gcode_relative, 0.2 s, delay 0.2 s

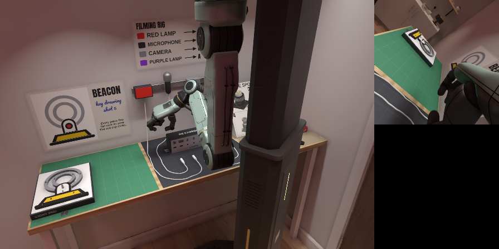R 438 -72 941, 33 -4 -94, 56 81 17, 22, tips 23 28 129, 23 85 131, 8 52 90, -13 48 80. Base. Camera -313 674 1493, 55 -70 -45, -80 -60 -3

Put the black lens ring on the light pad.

G91 G1 X-16.8 Y-30.3 Z2.0 A1.3 B0.3 C-8.3 S22.2
